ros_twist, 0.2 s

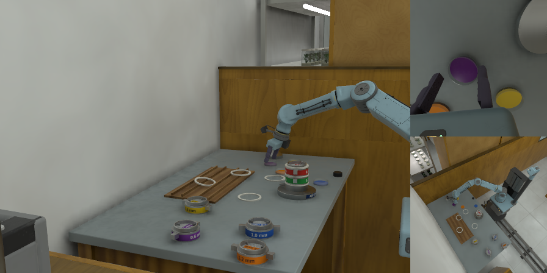R 700 -336 32, 33 -6 -94, -17 -98 0, 64. Base. Camera 182 1540 505, 40 -90 -19, -91 -40 -2

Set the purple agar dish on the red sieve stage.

twist: {linear: {x: -0.001, y: -0.001, z: -0.038}, angular: {x: 0.00, y: 0.00, z: 0.00}}
gripper: {position: 0.064}
cmd_vel: {linear: {x: 0.000, y: 0.000}, angular: {z: 0.00}}
